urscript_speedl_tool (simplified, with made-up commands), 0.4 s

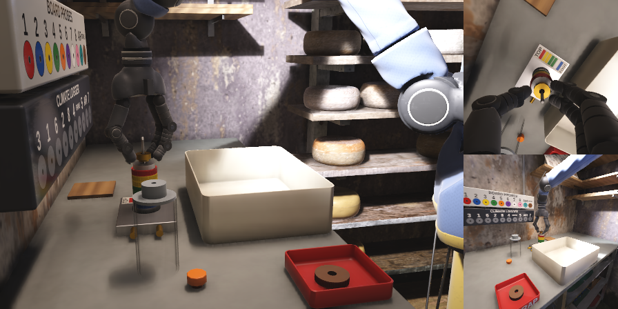R -188 208 866, 0 100 1, 77 -1 64, 33, tips 0 -29 176, 15 27 178, -15 27 178. Base. Camera 1222, 0 24 97, 100 1 0

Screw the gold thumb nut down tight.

speedl(in_tool([-0.002, 0.001, 0.001, -0.01, 0.01, -1.80]), a=5)
rq_move(200)
set_thumb([0.000, 0.000, 0.000])
set_index([0.000, 0.000, 0.000])
set_middle([0.000, 0.000, 0.000])
set_base([0.000, 0.000, 0.000])
